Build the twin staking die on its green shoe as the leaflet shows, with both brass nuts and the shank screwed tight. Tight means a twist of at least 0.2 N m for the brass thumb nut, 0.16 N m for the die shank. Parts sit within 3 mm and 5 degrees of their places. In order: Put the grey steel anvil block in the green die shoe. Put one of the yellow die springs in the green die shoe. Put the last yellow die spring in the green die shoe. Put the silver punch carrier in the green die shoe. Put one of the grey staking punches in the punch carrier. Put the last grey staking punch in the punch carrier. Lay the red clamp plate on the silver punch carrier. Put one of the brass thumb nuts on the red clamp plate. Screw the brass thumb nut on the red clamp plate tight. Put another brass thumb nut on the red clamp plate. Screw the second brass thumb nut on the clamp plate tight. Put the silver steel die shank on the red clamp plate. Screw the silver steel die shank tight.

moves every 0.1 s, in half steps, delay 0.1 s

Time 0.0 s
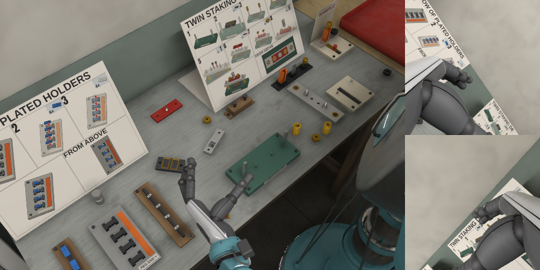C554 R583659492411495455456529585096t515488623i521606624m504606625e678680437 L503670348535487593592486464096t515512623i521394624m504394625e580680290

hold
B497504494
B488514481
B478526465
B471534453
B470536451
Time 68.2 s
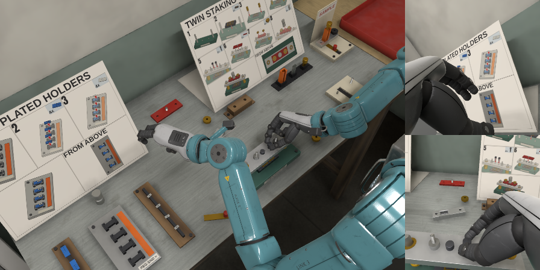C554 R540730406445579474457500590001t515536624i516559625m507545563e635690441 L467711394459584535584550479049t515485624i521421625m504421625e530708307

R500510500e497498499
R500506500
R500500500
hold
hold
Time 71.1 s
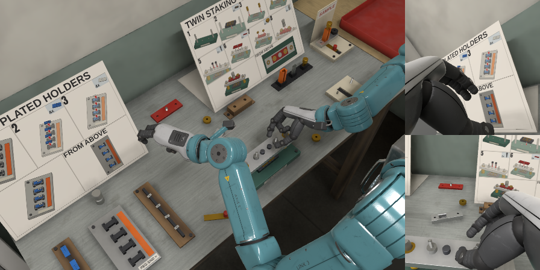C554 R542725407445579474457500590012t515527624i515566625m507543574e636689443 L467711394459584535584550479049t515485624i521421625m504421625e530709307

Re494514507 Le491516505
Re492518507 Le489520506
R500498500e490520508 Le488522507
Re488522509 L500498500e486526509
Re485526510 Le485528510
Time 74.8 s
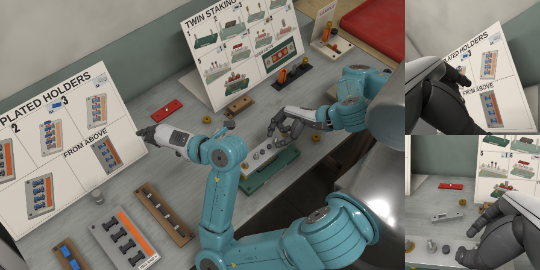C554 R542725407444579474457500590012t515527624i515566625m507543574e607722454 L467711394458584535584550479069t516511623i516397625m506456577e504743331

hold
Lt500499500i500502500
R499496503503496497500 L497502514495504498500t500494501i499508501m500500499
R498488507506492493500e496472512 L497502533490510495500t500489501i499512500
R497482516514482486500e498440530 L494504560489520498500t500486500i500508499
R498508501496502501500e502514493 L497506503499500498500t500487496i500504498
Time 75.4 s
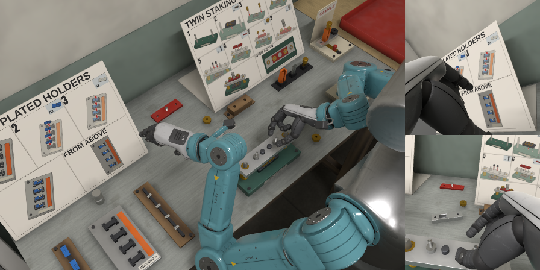C554 R543723407448582474453499588012t515527624i515566625m507543574e607720455 L467711395459585534584549477056t515504624i515408627m506457574e503743332

Lt500488489i500506490
Lt500487483i500511483
Lt501491490i501509490
Lt499498500i500502498m500500498
Lt499499500i500501499m500500497e493494492
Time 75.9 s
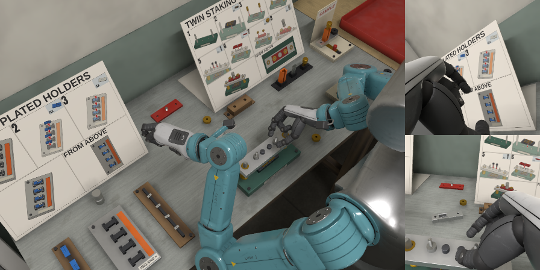C554 R543724407446580473456500590012t515527624i515566625m507543574e607722454 L467711395460585534584549477031t516485610i516421612m506457574e503743332

Lm500500497e485486482
R496502501 Lm500500497e478480476
L499498496m500500497e482482479
hold
hold
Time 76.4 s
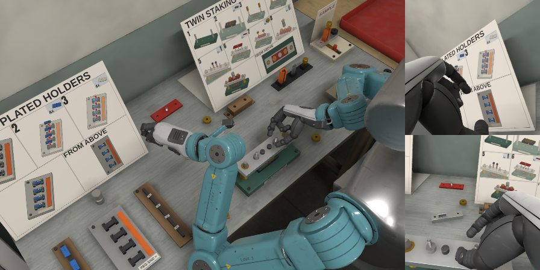C554 R542725407446580473456500590012t515527624i515566625m507543574e607722455 L467712395460585534584549477030t515484610i515422611m506456569e499740328

hold
hold
L500500500t501494499i501506499e492492490
Lt501500497i501500497m500500506e474470469
Lt501494499i501505498m500500504e459448451
L500500500t500504499i499496499m500500505e456436446
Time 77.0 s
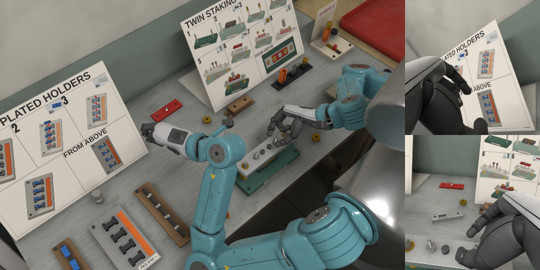C554 R542725407446580473456500590012t515527624i515566625m507543574e607722454 L467711395460585534584549477025t516481609i516425610m506457570e497737325

Lt500502499i500498499e460432449
Le466430455
Li500499499e470432460
Le476432464
Le480434469
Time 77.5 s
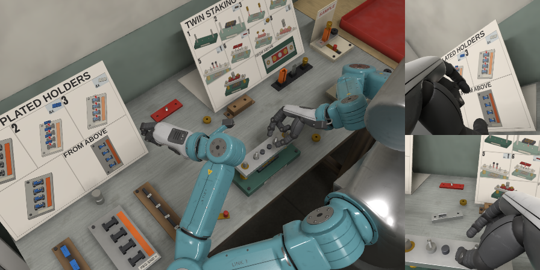C554 R542725407446580473456500590012t515527624i515566625m507543574e607722454 L467711395460585534584549477029t516484607i516423608m506457575e487719313

Le486436473
Le488442479
Le493454486
hold
hold
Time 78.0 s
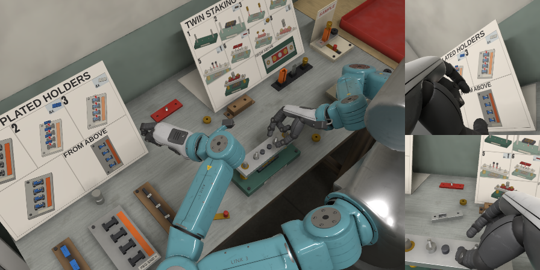C554 R542725407446580473456500590012t515527624i515566625m507543574e607722454 L467712395460585534584549477029t516484607i516422608m506457575e483704307

hold
hold
R500492504505496496500e496484508 L499504522497504499500
R499484509510490492500e495462517 L500510545496508500500
R498480518517480483500e502432533 L499524573496514501500
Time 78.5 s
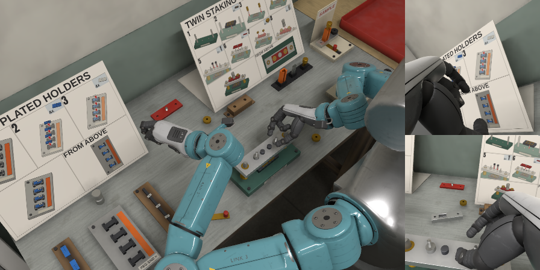C554 R542724407448581474454499589012t515527624i515566625m507543574e607721455 L467712398461586534584548475029t516484607i516422608m506457575e483704308

R501478525523468476500e515406546 L498536592500518504500
R502476533529454470500e530388551 L497546606503522508500
R501476542532444465500e538404544 L499552613503524508500
R504476550534438464500e542432532 L498558616492524503500
R506476555531434469500e543454525 L496560617481524494500
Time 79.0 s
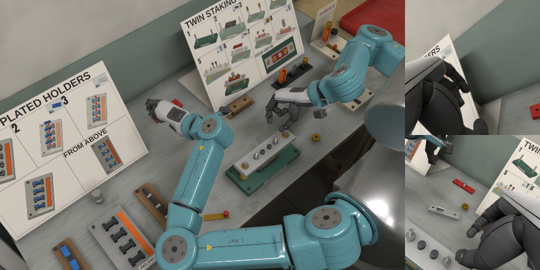C554 R544719416479596483424495564012t515527624i515566625m507543574e611698465 L466723424464585539576551460029t516484607i516422608m506457575e483711324

R506480557528434477500e547468523 L495560613466524483500
R506482557525434482500e540480517 L493562607455522472500
R508484555525434487500e535498513 L494556592455522470500
R511486553522436490500e535506513 L496554574459522470500
R512490555521434494500 L498550552469518475500
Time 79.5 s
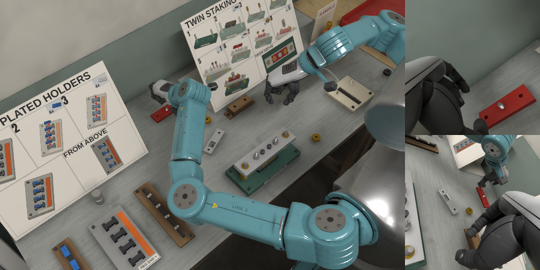C554 R546714432502600503400502509012t515527624i515566625m507543574e622690471 L465739450488599512572517433029t516484607i516422608m506457575e489709352

R513488557523430500500 L499542532481514484500
R515490556524426508500 L499528515493508492500
R515492552525426514500 L500514504
R514494550526428518500
R514496544528432524500 L500500500500500500500
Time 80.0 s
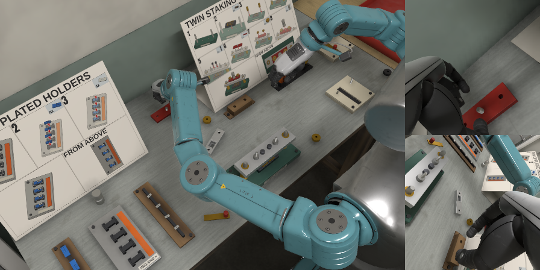C554 R549711447488597522414501448012t515527624i515566625m507543574e633693474 L466747456500600500567500426029t516484607i516422608m506457575e495706366

R514498538525438527500
R512500532522450526500 L500500500
R509502524518464521500
R506504517512476515500
R504504511507486508500
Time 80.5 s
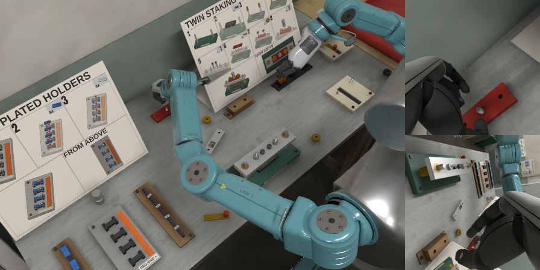C554 R551710455457586528446500416012t515527624i515566625m507543574e644700475 L466747456500600500567500426029t516484607i516422608m506457575e495706366

R500502506
hold
hold
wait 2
L498502501
L498506501
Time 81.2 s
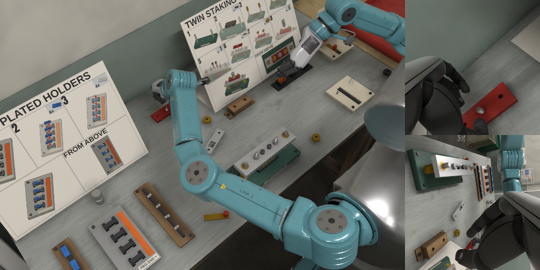C554 R551711456454584528449501414012t515527624i515566625m507543574e645701475 L466748456500600500567500426029t516484607i516422608m506457575e495706366

L498510501
L497512499
L497512499
L497512499
L500512500
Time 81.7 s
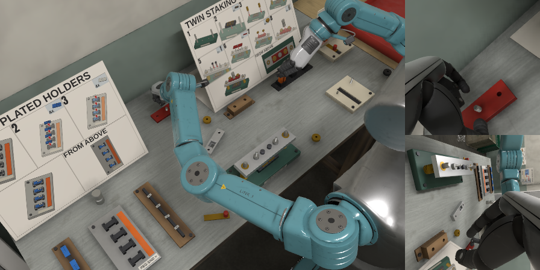C554 R551711456454584528449501414012t515527624i515566625m507543574e645701475 L465750455500600500567500426029t516484607i516422608m506457575e496707366

L500510500
L500510500
L500508500
L502508499
L500506500
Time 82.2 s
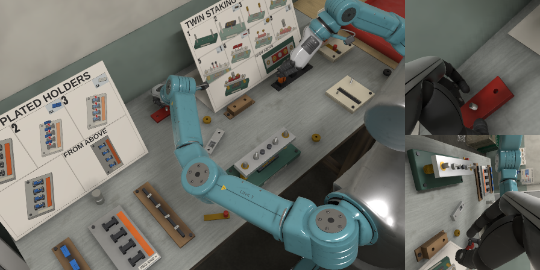C554 R551711456454584528449501414012t515527624i515566625m507543574e645701475 L465753455500600500567500426029t516484607i516422608m506457575e496708366

L500504500
L500504500
L500506500
L500506500
L500506500
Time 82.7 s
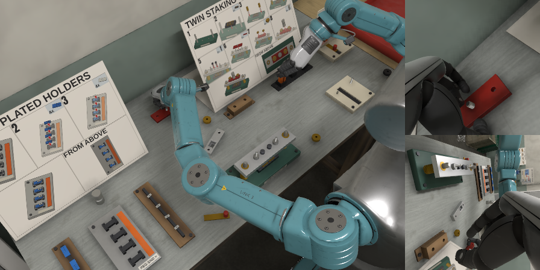C554 R551711456454584528449501414012t515527624i515566625m507543574e645701475 L465754455500600500567500426029t516484607i516422608m506457575e496709366

L500506500
L500506500
hold
L500500500
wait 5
Lt500499500i500501500
Lt501494499i501505500
hold
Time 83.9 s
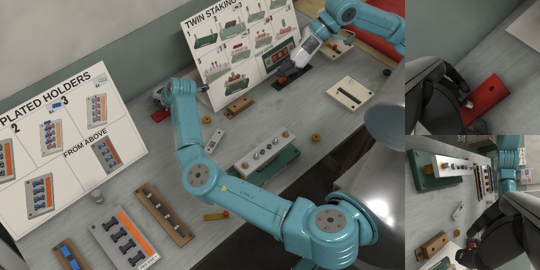C554 R551711456454584528449501414012t515527624i515566625m507543574e645701475 L465755455500600500567500426029t516484607i516422608m506457575e496710366

Li501505500
Lt500497500i500505500
Lt499503500i500505500
Lt500503500i501505500
Lt500500499i500502499m500500499
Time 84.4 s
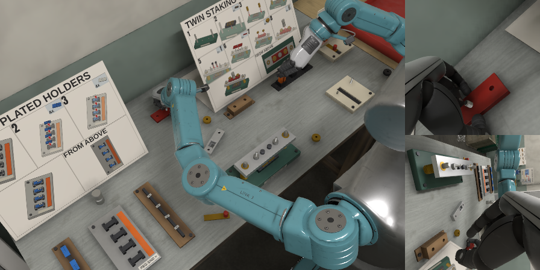C554 R551711456454584528449501414012t515527624i515566625m507543574e645701475 L465755455500600500567500426020t516479606i517430608m506457575e496710365

L500502500t501492498i501507497m500500497
Lt501487497i502511495
L500502500t501487497i502512495m500500497
L500504500t501485496i502514494m500500497
Lm500500497
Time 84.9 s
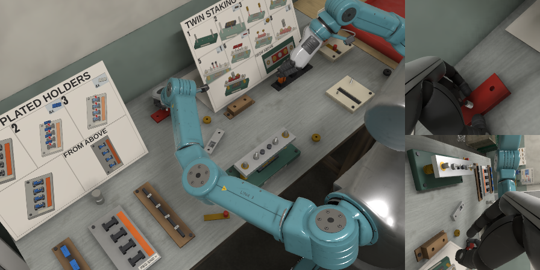C554 R551710456454584528449501414012t515527624i515566625m507543574e645701475 L465755455500600500567500426019t517478606i517432607m506457572e496710366

Lm500500497
Li503515493m500500497
hold
Lm501500497
hold
Lm500500497
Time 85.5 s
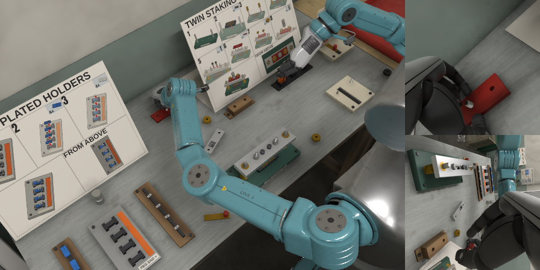C554 R551711456454584528449501414012t515527624i515566625m507543574e645701475 L465755455500600500567500426018t517478607i518431608m506457566e496710366

hold
L500496500
L500482500m500499499
L506462498
L524438485500500500500
L546426468
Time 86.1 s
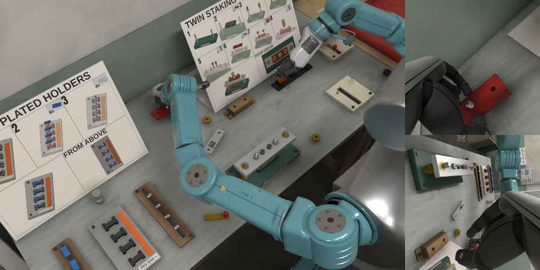C554 R551711457454584528449501414012t515527624i515566625m507543574e645701475 L466750455500600500567500426019t517478607i518431608m506456563e496708365

L567428452499502498500
L581436442
L587444436e476490458
L591450434e480488465
L591454434497502499500e487490475
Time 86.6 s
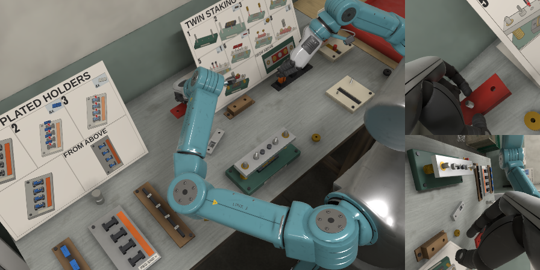C554 R551711456453584528449501414012t515527624i515566625m507543574e645701475 L485733441500600501566501425019t517478607i518431608m506456563e489706354

L588456438e493490486
L577460444e495488493
L564464455e496486500
L546472468e496478501
L530480478e493472498
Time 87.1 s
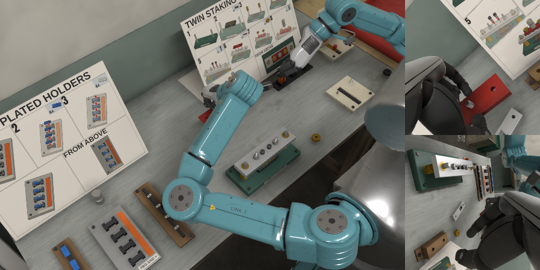C554 R551711456454584528449501414012t515527624i515566625m507543574e645701475 L505723427500600500566500425019t517478607i518431608m506456563e486703350

L515488488e495478498
hold
hold
hold
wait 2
R500502500 L503500501
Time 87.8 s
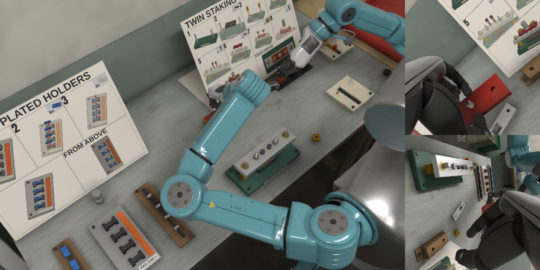C554 R551711456454584528449501414012t515527624i515566625m507543574e645701475 L508721425500600500566499425019t517478607i518431608m506456563e485700350

Re503496497 Le503496497
L500500500
Re506490493 Le505490490
Re507488491 Le506488487
Re508484488 Le508482486
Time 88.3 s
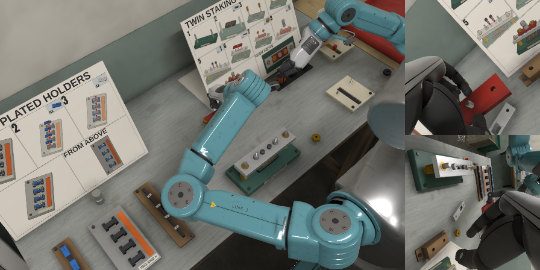C554 R551711456454584528449501414012t515527624i515566625m507543574e646700474 L508721425501600500566499425019t517478607i518431608m506456563e486699349

Re510484488 L502502499e508484486
Re510482488 Le510480486
R500502500e512478485 Le509478484
Re512478485 L500500500e511476483
R500502500e511476483 Le511476483
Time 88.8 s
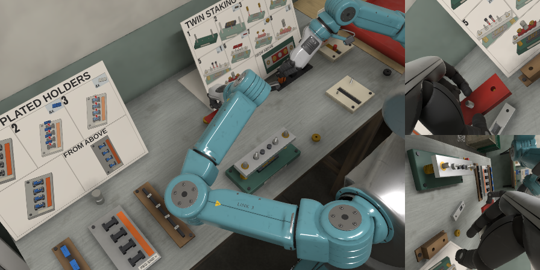C554 R551711456453584528449501414012t515527624i515566625m507543574e649695470 L508721425501600499566499425019t517478607i518431608m506456563e489694345

Re511476483 Le513476484
Re511474483 Le513474484
Re509474484 Le513472484
Re509474484 Le512472487
Re507474485 Le512474487
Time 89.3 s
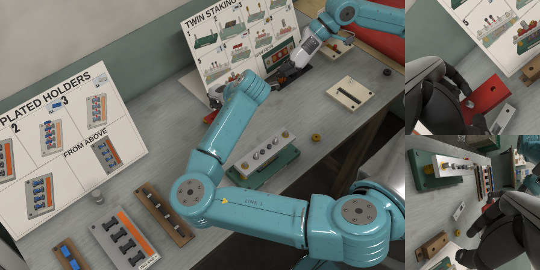C554 R551711456454584528449501414012t515527624i515566625m507543574e651689466 L508721425501600499566499425019t517478607i518431608m506456563e492687342

Re507474485 L500498500e513474489
Re507474485 Lt500486494i502515494m500499500e513474489
Re505474485 Le513474489
Re505474485 Le514474491
R500498500e503474484 L500498500e514472491
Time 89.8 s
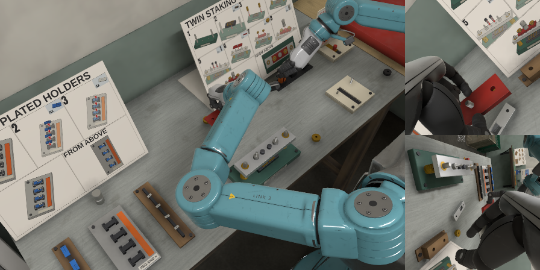C554 R551711457454584528449501414012t515527624i515566625m507543574e653682462 L508721425501600499566499425019t517477607i517431608m506455563e496680339

Re503472484 Le514472491
Re503474484 L500496500e512472491
Re502478489 Le511478494
R500498500e501484491 Le507482495
Re502488493 Le505486496
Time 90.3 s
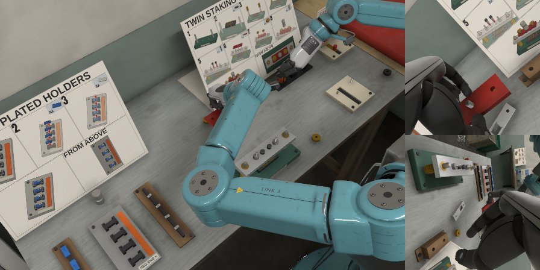C554 R551711456454584528449501414012t515527624i515566625m507543574e653675458 L508721425501600499566499425019t516477607i517431608m506455563e499673337

L500496500
Re500492496 Le503492497
hold
hold
R502500499
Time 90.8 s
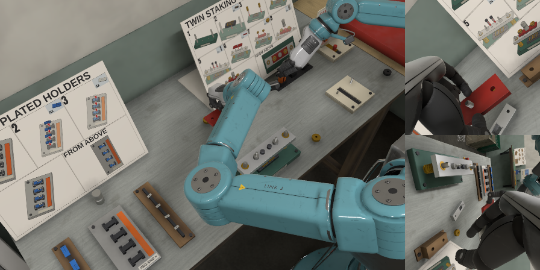C554 R551711456454584528449501414012t515527624i515566625m507543574e653673457 L508721425501600500566499425019t516477607i517431609m506455563e500670337

hold
hold
hold
L513494489
L530494476500502500500
L550500462
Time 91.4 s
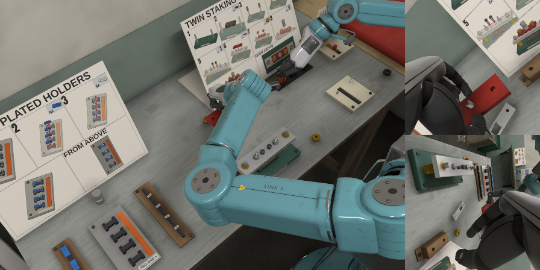C554 R551711457454584528449501414012t515527624i515566625m507543574e654673457 L509721424501600500566499425019t516477607i517431609m506455563e500671336

L567508452
L577512444501500502500
L580516440e507522485
L574518447500502500500e509520490
L561518456e509522495
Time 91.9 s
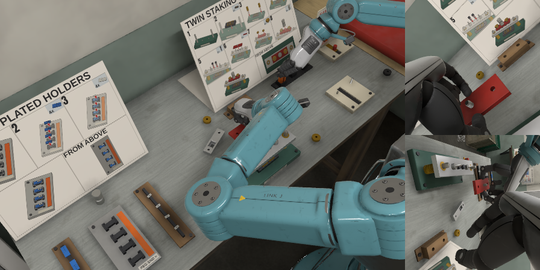C554 R551711457454584528449501414012t515527624i515566625m507543574e654673457 L526723411499600500565501424019t516477607i517431609m506455563e501676331

L544516469e509520497
L529514481e508514499
L515508490
hold
L500498500
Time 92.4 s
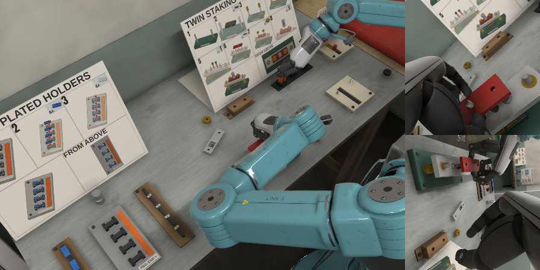C554 R551711456454584528449501414012t515527624i515566625m507543574e654673457 L537727404500600500564501424019t516477607i517431609m506455563e503680330

hold
hold
L500500500502500499500
L501502502506498500500
L500504500508498499500
L500506500
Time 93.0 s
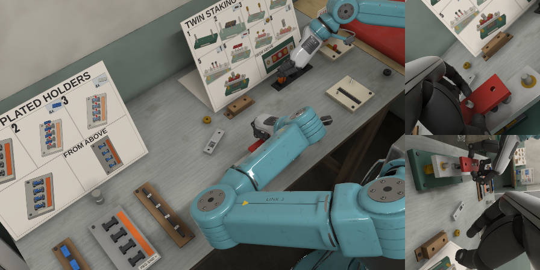C554 R551711456454584528449501414012t515527624i515566625m507543574e654673457 L537728404500600502565502424019t516477607i517431609m506455563e503680330

L500506500
L500504500
L500504500
L500504500
L500506500
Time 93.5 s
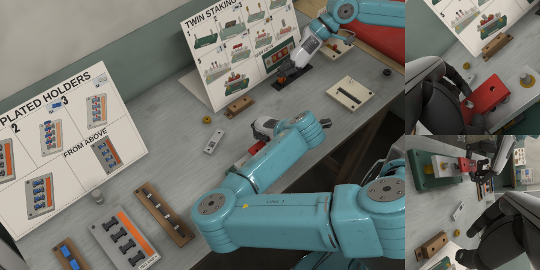C554 R551711456454584528449501414012t515527624i515566625m507543574e654673457 L537729404500600504565503424019t516477607i517431609m506455563e503681328

L500510500
L500512500
L500510500
L500508500
L501510502
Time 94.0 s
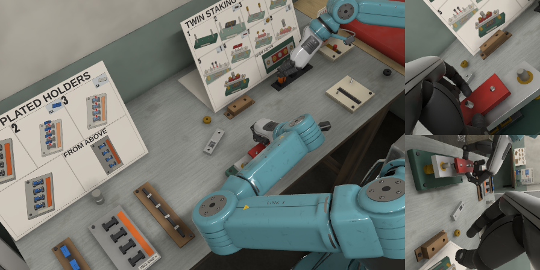C554 R551711456454584528449501414012t515527624i515566625m507543574e654673457 L537732404500600504565503424019t516477607i517431609m506455563e504682328

L501508502
hold
L500498500
hold
hold
